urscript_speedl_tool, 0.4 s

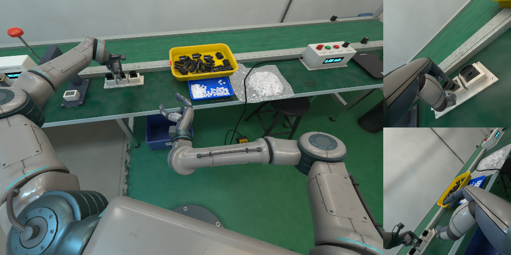R -74 424 382, -67 5 74, 75 2 67, 58, tips 14 11 122, 24 84 123, 6 84 123, -9 32 78, -18 32 71. L -355 517 651, -1 100 -1, 16 0 -99, 16, tips 15 -22 121, 15 -73 123, 7 -33 82, -8 -30 74, -18 -31 66. Camera 573, 0 84 54, 100 0 0

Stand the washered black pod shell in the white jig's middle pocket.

speedl(in_tool([0.000, 0.000, 0.000, 0.00, 0.00, 0.00]), a=5) # right
rq_move(96) # right
set_thumb([0.000, 0.000, 0.000]) # right
set_index([0.000, 0.000, 0.000]) # right
set_middle([0.000, 0.000, 0.000]) # right
set_ring([0.000, 0.000, 0.000]) # right
set_little([0.000, 0.000, 0.000]) # right
speedl(in_tool([0.000, 0.000, -0.003, 0.00, 0.00, 0.00]), a=5) # left
rq_move(208) # left
set_thumb([-0.001, 0.000, 0.002]) # left
set_index([0.000, 0.000, 0.000]) # left
set_middle([-0.002, -0.003, 0.006]) # left
set_ring([-0.003, -0.002, 0.006]) # left
set_little([-0.001, -0.001, 0.009]) # left
